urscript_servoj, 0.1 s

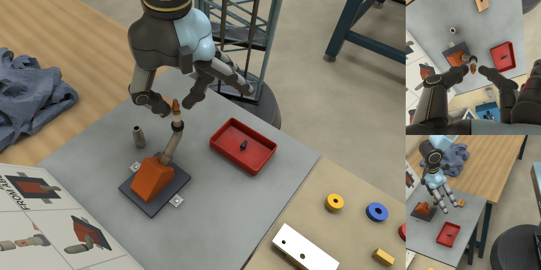R joints 21 36 34 108 -28 45 -103, 686 54 190, 0 -1 -100, -66 75 -1, 21, tips 0 -23 175, 30 125 156, 0 21 177, -30 125 157. Torso joints 564. Camera 1002 202 564, -57 -18 -80, -31 95 1
servoj([0.3587, 0.6219, 0.5863, 1.8838, -0.4887, 0.7858, -1.7954])
rq_move(221)
set_thumb([0.000, -0.023, 0.175])
set_index([0.030, 0.125, 0.156])
set_middle([0.000, 0.021, 0.177])
set_ring([-0.030, 0.125, 0.157])
set_torso([0.564])

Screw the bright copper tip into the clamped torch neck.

servoj([0.4351, 0.6591, 0.6923, 1.8832, -0.5771, 0.8157, -2.1612])
rq_move(219)
set_index([0.030, 0.125, 0.157])
set_middle([0.000, 0.022, 0.178])
set_ring([-0.030, 0.124, 0.157])
